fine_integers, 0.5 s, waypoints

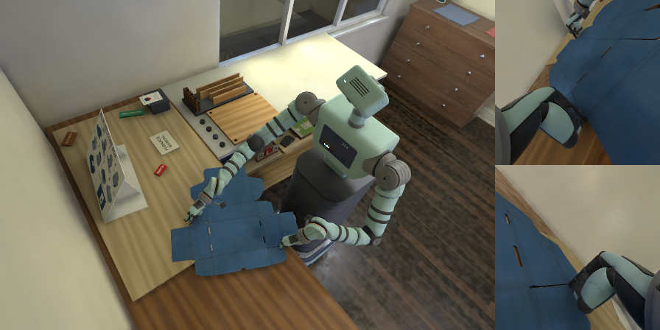R 745 -178 822, 51 10 -85, 84 17 52, 0, tips 18 37 68, 15 38 104, 5 37 62. L 458 150 813, 2 -1 -100, -91 41 -2, 0, tips 18 -37 68, 15 -39 104, 5 -36 62. Base. Camera 981 395 2050, -42 -45 -79, -80 60 9
74527,-17760,82166,17265,21166,5911,0,1776,3661,6752,1488,3764,10365,523,3652,6228,45817,15017,81347,-17017,26254,-294,0,1773,-3703,6759,1468,-3877,10410,471,-3647,6241,0,0,0

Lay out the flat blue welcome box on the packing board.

74583,-17813,82064,17273,21170,5910,0,1785,3701,6804,1392,3821,10387,565,3686,6265,43884,12758,81373,-16399,27020,457,0,1841,-3770,6838,1369,-4469,10606,469,-3649,6235,-6,16,0
